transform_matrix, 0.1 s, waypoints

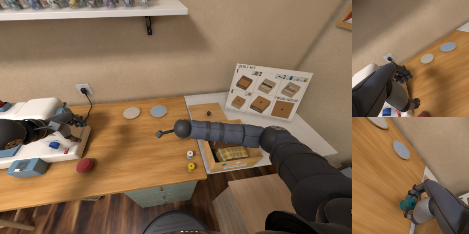R 533 -104 60, 0 -20 -98, 100 1 0, 22, tips 15 29 124, 24 65 125, 6 66 125, -9 41 57, -21 41 52. L 488 324 226, 13 -14 -98, -99 1 -14, 54, tips 15 -12 125, 21 -81 125, 4 -81 125, -13 -82 122, -28 -84 109. Base. Head -8 48. Camera 129 -11 657, 66 -9 -74, -14 -99 0
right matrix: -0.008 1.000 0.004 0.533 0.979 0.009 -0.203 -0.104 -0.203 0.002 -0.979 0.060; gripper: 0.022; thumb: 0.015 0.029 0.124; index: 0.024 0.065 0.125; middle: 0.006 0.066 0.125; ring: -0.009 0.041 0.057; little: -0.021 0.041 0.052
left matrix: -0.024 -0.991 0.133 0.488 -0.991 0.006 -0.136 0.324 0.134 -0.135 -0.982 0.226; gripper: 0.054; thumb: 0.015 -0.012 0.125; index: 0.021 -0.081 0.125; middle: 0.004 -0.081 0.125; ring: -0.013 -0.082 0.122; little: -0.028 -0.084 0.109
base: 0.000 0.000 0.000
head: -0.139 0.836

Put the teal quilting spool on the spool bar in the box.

right matrix: -0.009 1.000 0.003 0.532 0.979 0.009 -0.204 -0.114 -0.204 0.001 -0.979 0.133; gripper: 0.008; thumb: 0.017 0.045 0.120; index: 0.022 0.056 0.123; middle: 0.006 0.058 0.122; ring: -0.010 0.041 0.057; little: -0.021 0.042 0.051
left matrix: -0.024 -0.991 0.133 0.488 -0.991 0.006 -0.136 0.323 0.134 -0.135 -0.982 0.227; thumb: 0.015 -0.012 0.124; index: 0.021 -0.082 0.125; middle: 0.004 -0.082 0.125
base: 0.000 0.000 -0.001
head: -0.123 0.831
